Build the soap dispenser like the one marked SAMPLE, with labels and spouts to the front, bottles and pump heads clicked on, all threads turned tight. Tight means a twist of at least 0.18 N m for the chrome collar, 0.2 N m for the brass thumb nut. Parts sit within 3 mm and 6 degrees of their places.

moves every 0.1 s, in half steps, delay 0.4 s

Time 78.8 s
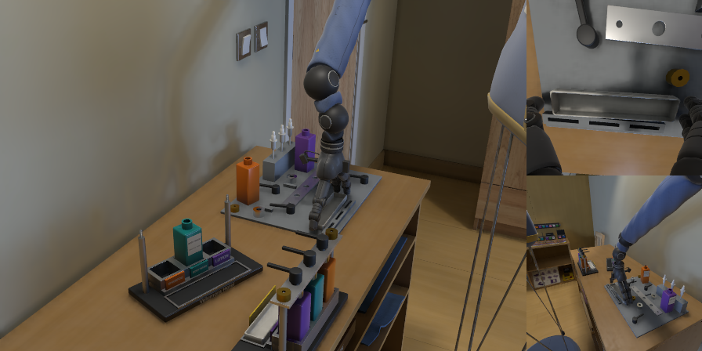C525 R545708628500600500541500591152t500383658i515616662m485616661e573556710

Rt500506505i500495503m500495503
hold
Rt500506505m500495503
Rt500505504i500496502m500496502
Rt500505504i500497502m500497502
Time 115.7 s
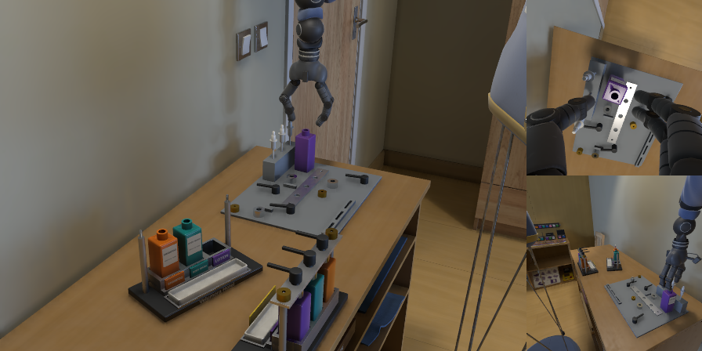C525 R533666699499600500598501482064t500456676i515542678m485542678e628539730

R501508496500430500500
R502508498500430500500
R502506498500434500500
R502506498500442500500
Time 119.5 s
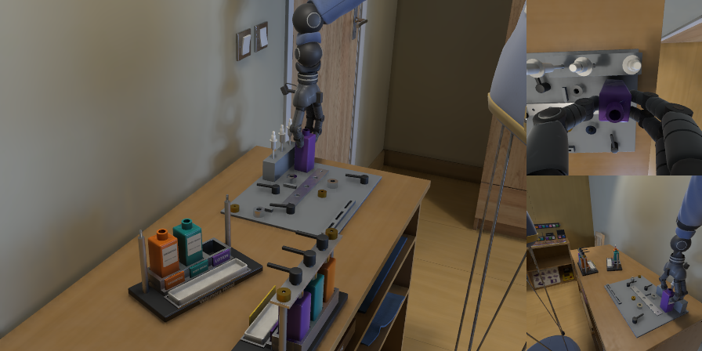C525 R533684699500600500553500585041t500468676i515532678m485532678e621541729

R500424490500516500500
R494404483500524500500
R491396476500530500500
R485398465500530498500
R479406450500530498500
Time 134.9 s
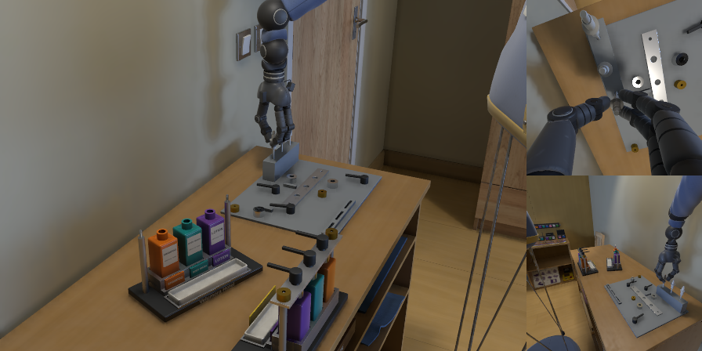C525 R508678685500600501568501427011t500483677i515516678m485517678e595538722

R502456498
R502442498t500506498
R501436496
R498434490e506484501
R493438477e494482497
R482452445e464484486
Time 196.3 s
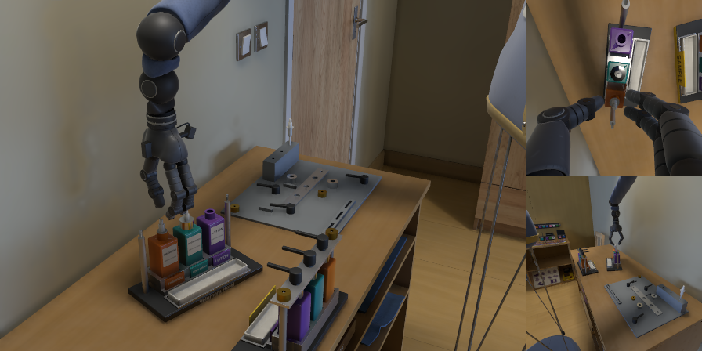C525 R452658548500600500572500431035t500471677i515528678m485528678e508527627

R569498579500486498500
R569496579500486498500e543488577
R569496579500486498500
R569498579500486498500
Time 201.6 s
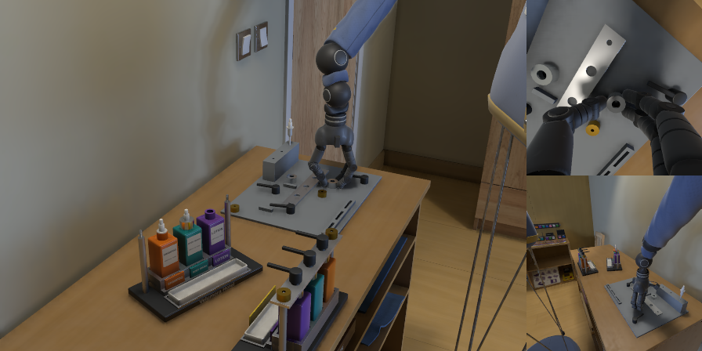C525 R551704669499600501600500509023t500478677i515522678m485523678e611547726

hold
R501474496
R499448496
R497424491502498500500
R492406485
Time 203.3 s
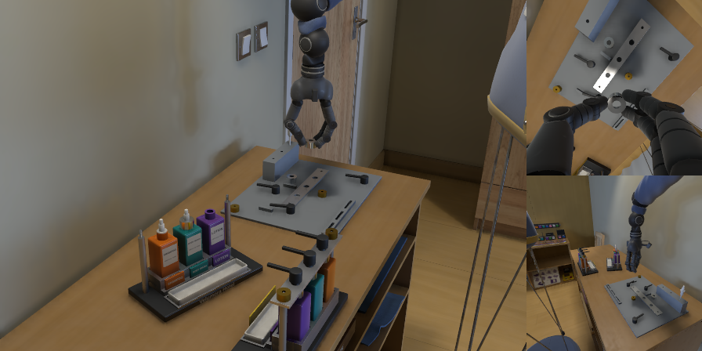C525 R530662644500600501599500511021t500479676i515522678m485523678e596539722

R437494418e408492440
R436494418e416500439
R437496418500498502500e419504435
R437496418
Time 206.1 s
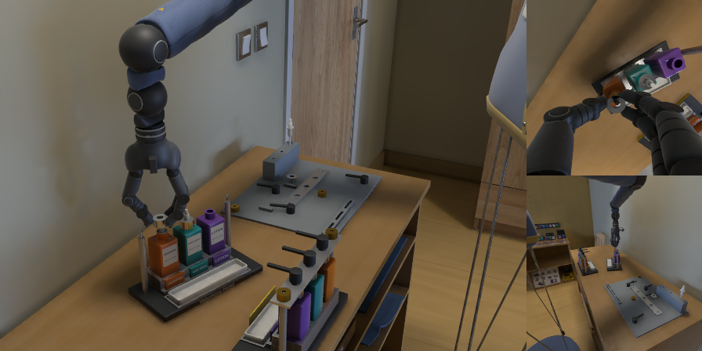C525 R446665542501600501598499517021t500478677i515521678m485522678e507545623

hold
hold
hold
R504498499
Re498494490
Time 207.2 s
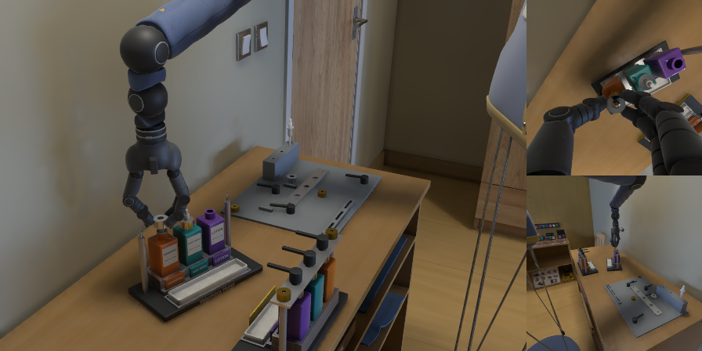C525 R446665542501600501599499517021t500478677i515521678m485522678e507544623

R505508497e498500490
R502506498
R502506498
R502506498
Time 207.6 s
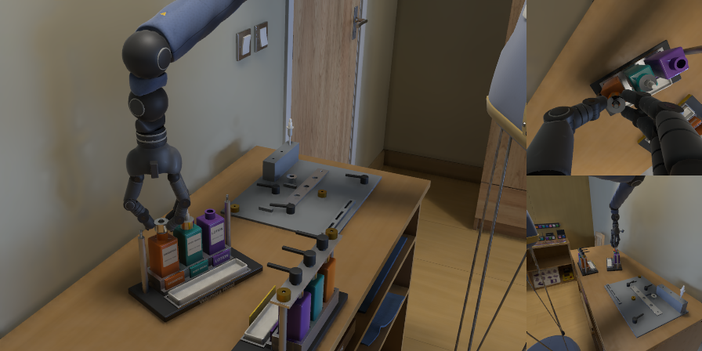C525 R446667542501600501599498517021t500478677i515521678m485522678e506540621

R502508498
R502508498
R502496498
hold
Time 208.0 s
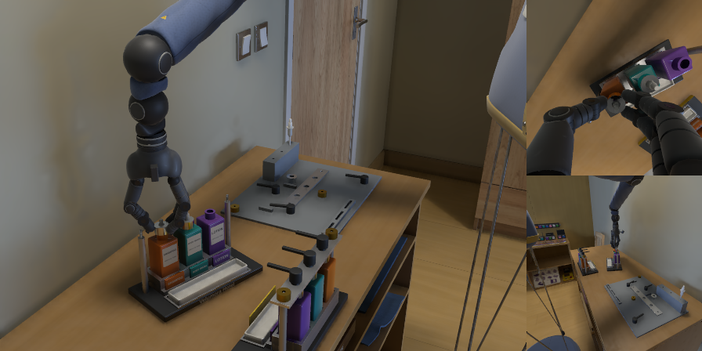C525 R446669542501600501599498517021t500478677i515521678m485522678e506540620

hold
hold
hold
hold
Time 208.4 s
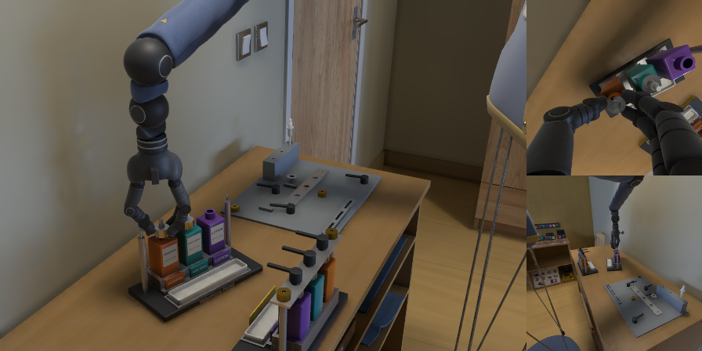C525 R447671542501600501599499517021t500478677i515521678m485522678e506541620

R502496500500514500500
R502496500500532498500
R502498502500560498500
R502498502502586500500t500510497i500493497m500490496
R504498503502596500500t500509497
R504498503500598500500e506534513
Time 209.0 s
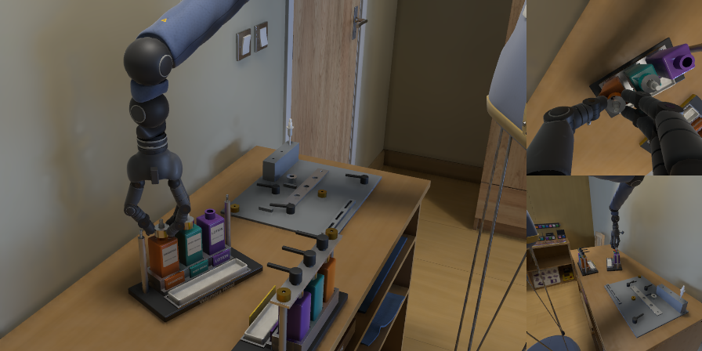C525 R447671542501600501599499513021t500478677i515521678m485523678e506541620

R504496503500598500500m500490496
R504496501500598500500
R504498501500598500500
R504496499500598500500e507530507
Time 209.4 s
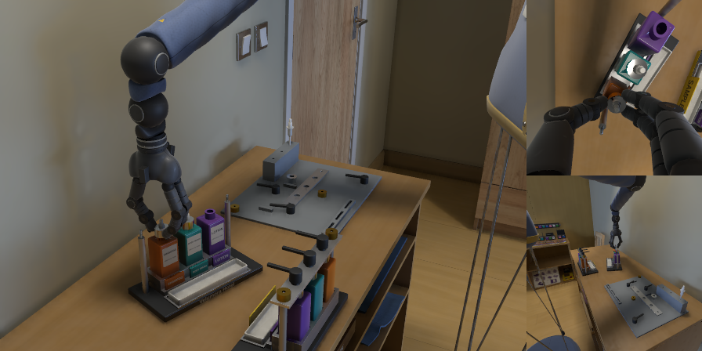C525 R447671543502600501590498456021t500479677i515521678m485523678e507548623

R504496499500586500500
R504496499500550500500
R502496500500516500500
hold
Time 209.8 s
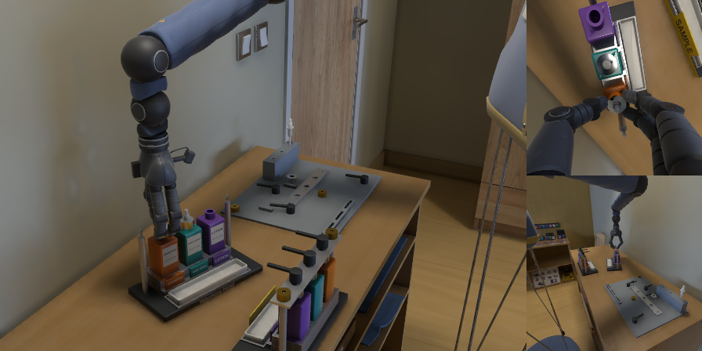C525 R447671543502600499536498407021t500479677i515522678m485523678e509555627

hold
R503496496502496502500t500506498i500494498m500493497e496494489
R501496494504488503500t500502500i500498500m500498500e491476480
R501496496502458502500t500499500i500501500m500501500e489460482
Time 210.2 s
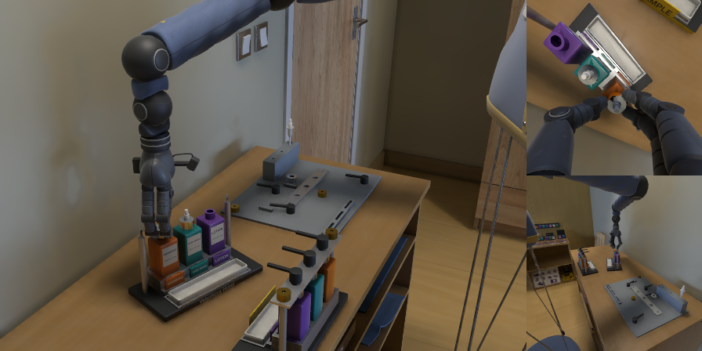C525 R448671543501600498495498400021t500479677i515522678m485523678e510558628

R500496498500426500500t500498500i500503500m500503500
R500498498500412500500t500497500i500503500m500503500
R500498498500410500500
R503496496500408500500e494470485
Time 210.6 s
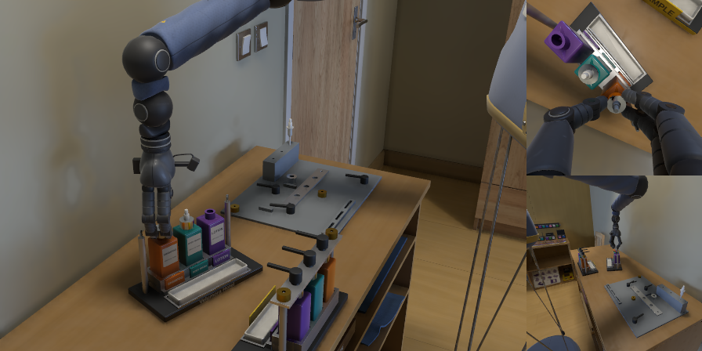C525 R448671543501600500499500400022t500478677i515522678m485523678e509556626

R503496496500408500500t500498500m500499500
R503496496500410500500
R501496496500410500500e495472481
R500496498500408500500
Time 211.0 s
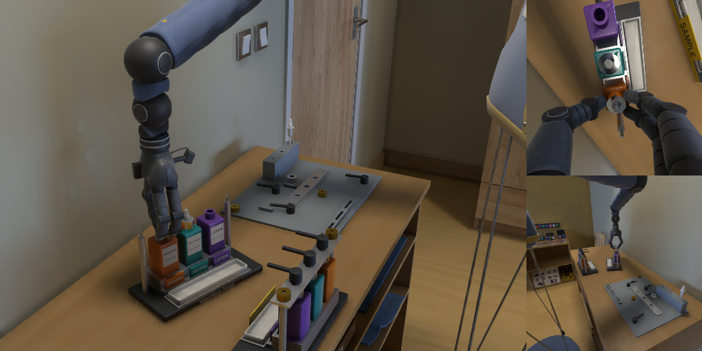C525 R447671543501600500557500418028t500475677i515525678m485526678e507548624

R503496496500414500500
R504498499500444500500
R502496498500480502500
hold
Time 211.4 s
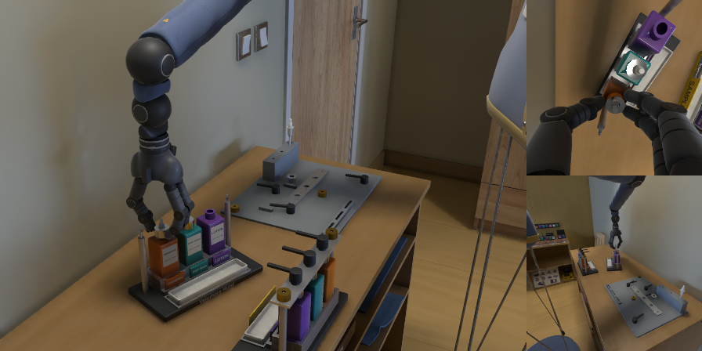C525 R447671542500600501597500474029t500474677i515525678m485526678e506541621

hold
R502498498500504500500t500505499i500497500m500497500
R502498498500508500500t500506499i500495500m500495500
R502496498500516500500t500506500m500495500
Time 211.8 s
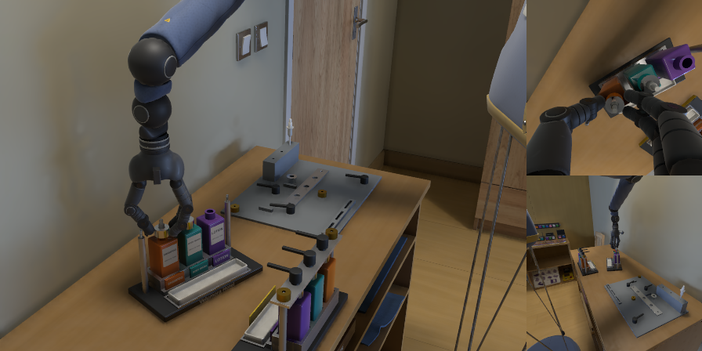C525 R447671542500600501599500517029t500473677i515525678m485525678e506537620

R502496498500528500500t500500499i500495500m500499500
R504498501500558500500t500502499i500499500m500498499e500522502
R504498501500588500500t500506497i500497498m500495498
R502498498500598500500t500510497i500496498m500492497
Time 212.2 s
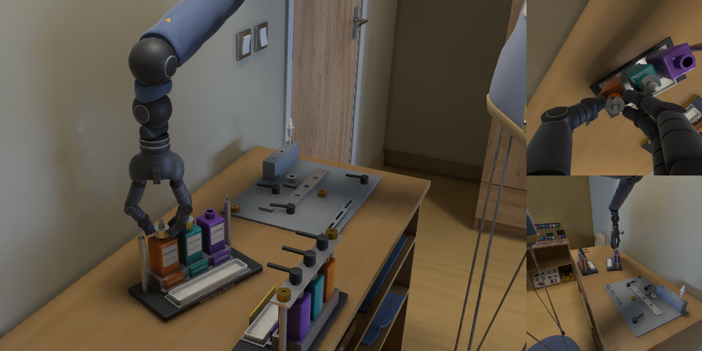C525 R447671542500600501599500514025t500476677i515523678m485524678e506537620

R502498500500600500500t500511497i500494498m500491498
R504498499500598500500t500510497m500491498e502534502
R504496499500598500500
R505496497500596500500m500491497
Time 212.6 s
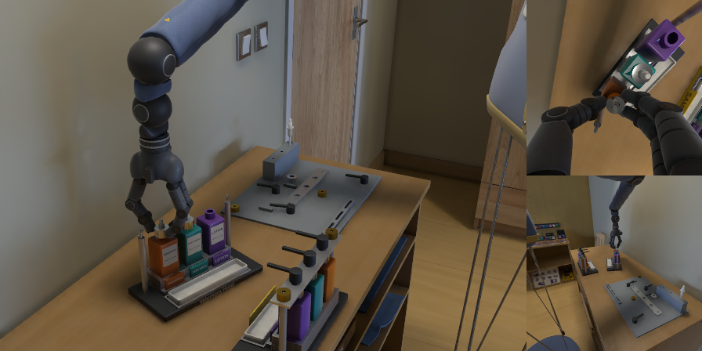C525 R447671542500600500596500472023t500476677i515521678m485523678e506541622

R505498497500596500500i500493498
R502498498502582500500
R502496498502544500500
hold
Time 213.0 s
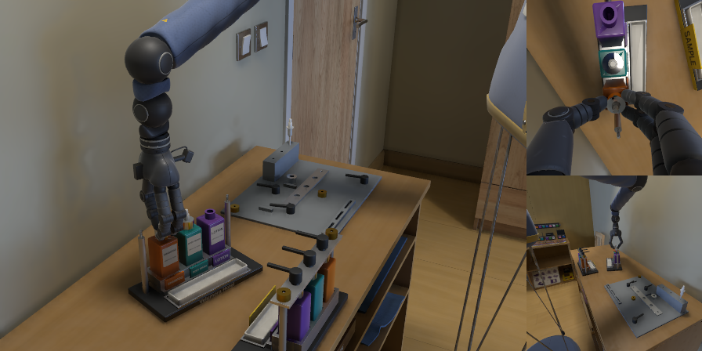C525 R447671543500600500550500413021t500478676i515521678m485523678e508548625

hold
R500496498500496500500t500508497i500495498m500493497e495488491
R500496498500488500500t500503499i500498499m500497499e494478489
R500496498500456500500t500499500i500501500m500501500
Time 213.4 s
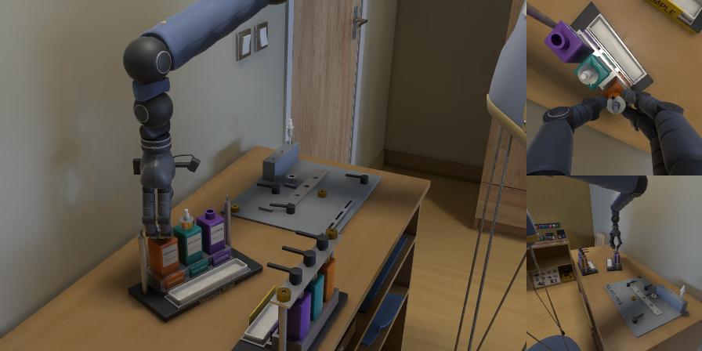C525 R448671543500600500496500400021t500478676i515521678m485523678e509555626

R500496498500424500500t500498500i500502500m500502500
R500498498500410500500t500497500i500503500m500503500e494470485
R502498498500408500500
R500494498500408500500
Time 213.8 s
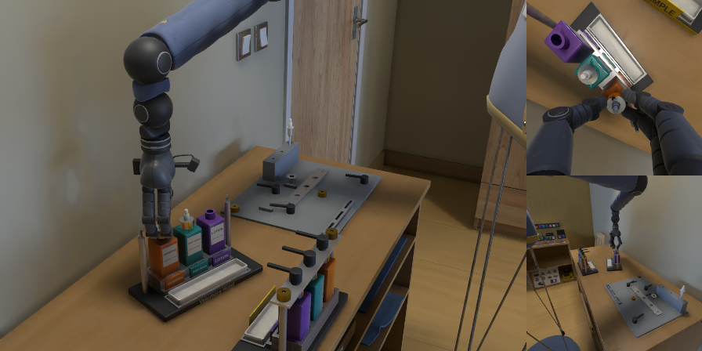C525 R448671543501600500499500400021t500478676i515521678m485523678e508552625

R502498498500410500500t500499500i500501500m500499500
R500496498500410502500m500499500
R502498498500408500500t500499500e495470481
R503496496500408500500
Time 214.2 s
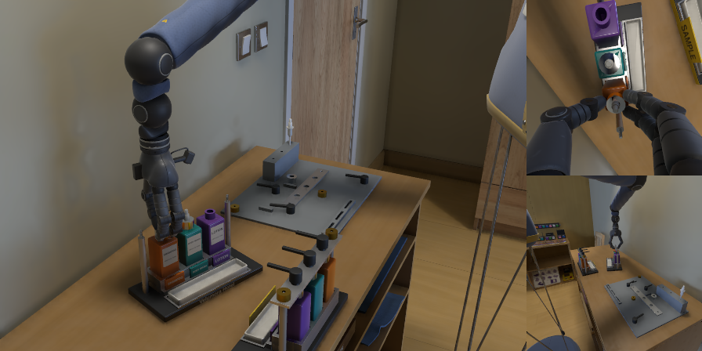C525 R447671542501600500559500419028t500475677i515524678m485526678e507545623

R503494494500416500500
R503496496500450500500
R502498500500482500500
hold
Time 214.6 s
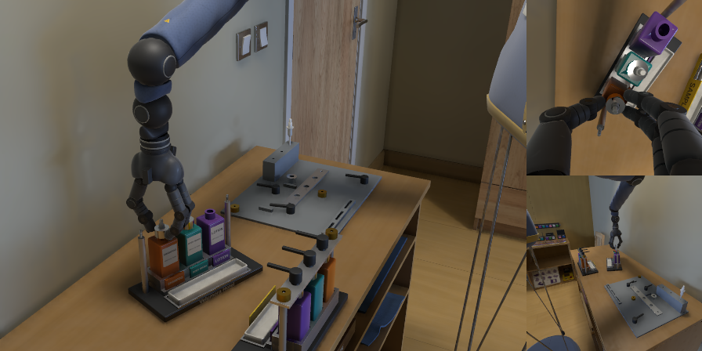C525 R447671543500600501597500476029t500474677i515525678m485525678e506539620

R502496498
Rt500504500i500496500m500496500
R503498496500504500500t500505500i500495500m500495500
R502498498500508500500t500505500m500495500
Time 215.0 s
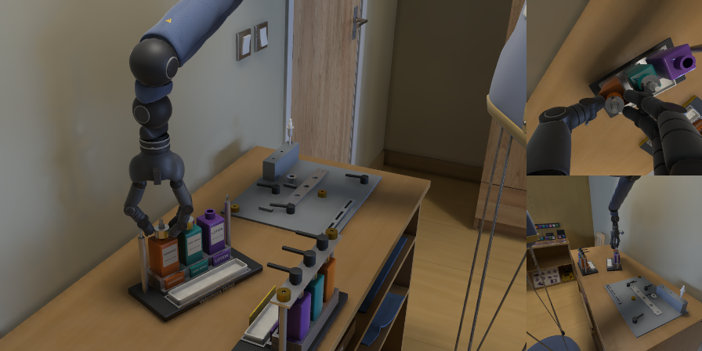C525 R447671542500600501599500517029t500473677i515525678m485525678e505534619

R504498499500516500500t500499500i500495500m500499500
R504498499500528500500t500503499i500499500m500498499e498512500
R502498500500558500500t500507498i500497499m500495498
R502496500500588500500t500510497m500494498
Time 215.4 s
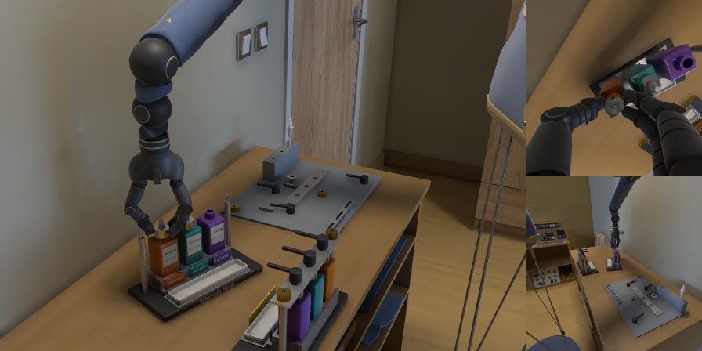C525 R447671542500600501599500516025t500475677i515522678m485523678e505534619

R502498500500598500500i500496498m500493498
R504498501500598500500t500510497i500494498m500492498e501538506
R504496501502598500500t500510496m500492497
R504498499502598500500
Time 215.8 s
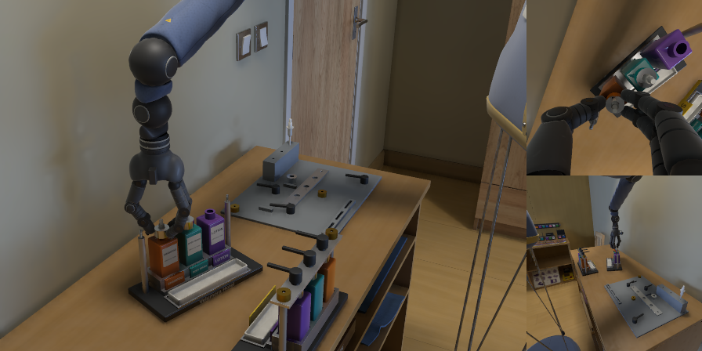C525 R447671542500600500599500490023t500476677i515520678m485522678e506537620

R504496499500596500500m500491497
R504496499500598500500t500509497i500493498e505534507
R504496499500582500500
R502496498502542500500
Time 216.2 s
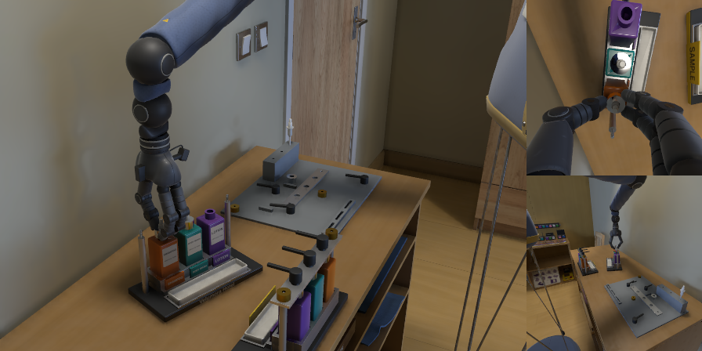C525 R447671543500600500565500424021t500478677i515520678m485522678e507545623

R502496498502512500500
hold
hold
R502496498500496500500t500505498i500496498m500495498e497494491
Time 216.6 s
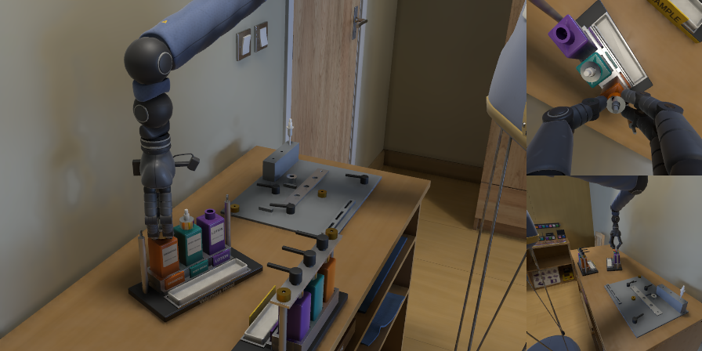C525 R448671543501600500501500400021t500478676i515521678m485522678e508552626

R502496498500488500500t500501500i500499500m500499500e496476489
R502496498500458500500t500499500i500501500m500501500e492464485
R500496498500428500500t500497500i500502500m500503500
R500496498500414500500i500503500m500503500e494472483
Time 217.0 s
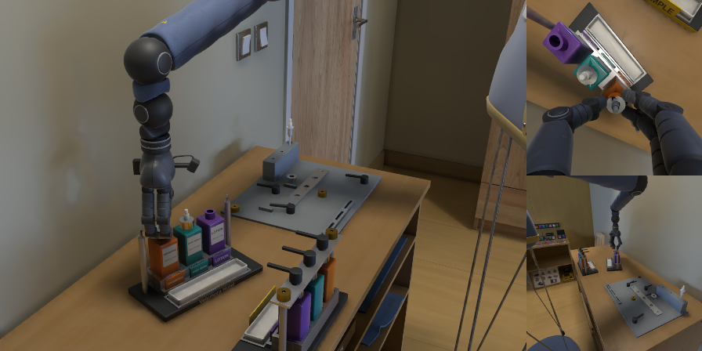C525 R448671543501600500496500400021t500478676i515521678m485522678e508552626

R500496500500410502500
R500498500500410502500t500499500e494466483
R502498498500410500500i500501500
R501496496500414500500i500501500e496488485
